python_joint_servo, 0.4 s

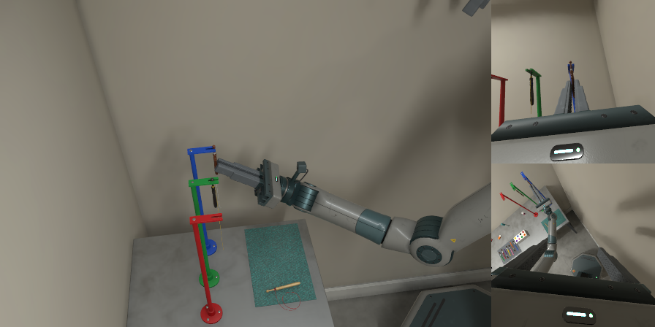R joints 170 17 -120 121 -33 48 73, 385 30 677, 31 27 -91, 6 -96 -26, 128. L joints 21 9 7 73 -130 -38 -54, 762 510 339, 67 54 51, 63 -78 0, 8. Torso joints 930. Camera 166 1106 1137, 47 -55 -69, -78 -62 -4
right.servo_j([2.965, 0.291, -2.095, 2.115, -0.569, 0.835, 1.276])
right.gripper.move(0.128)
left.servo_j([0.371, 0.154, 0.129, 1.273, -2.274, -0.655, -0.937])
left.gripper.move(0.008)
torso.move(0.930)

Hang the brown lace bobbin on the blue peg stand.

left.servo_j([0.394, 0.173, 0.116, 1.222, -2.277, -0.674, -0.909])
left.gripper.move(0.000)
